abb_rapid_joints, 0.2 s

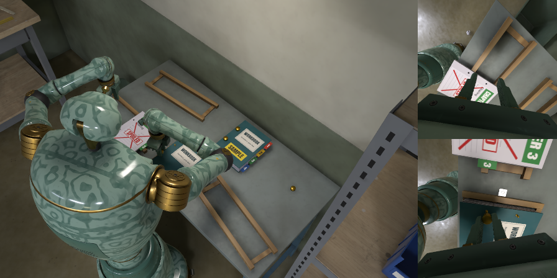R joints 62 17 -72 116 115 -140 -125, 348 -31 94, 0 0 -100, 100 -3 0, 20. L joints 66 47 -55 101 119 -131 4, 484 269 141, 0 0 -100, 100 0 0, 44. Torso joints 351. Base. Camera -377 -526 1353, 55 21 -81, 37 -93 1
T_ROB_R: MoveAbsJ [61.8,17.2,-72.4,116.1,115.4,-139.7,-125.3], vmax, fine, tool0;
T_ROB_R: g_MoveTo 20.4;
T_ROB_L: MoveAbsJ [65.6,46.7,-55.2,101.2,119.4,-131.4,3.8], vmax, fine, tool0;
T_ROB_L: g_MoveTo 44.4;
Set_torso [350.7];
Set_base [0.0,0.0,0.0];

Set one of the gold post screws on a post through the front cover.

T_ROB_R: MoveAbsJ [60.8,16.8,-72.4,115.7,114.1,-139.6,-125.8], vmax, fine, tool0;
T_ROB_R: g_MoveTo 0.0;
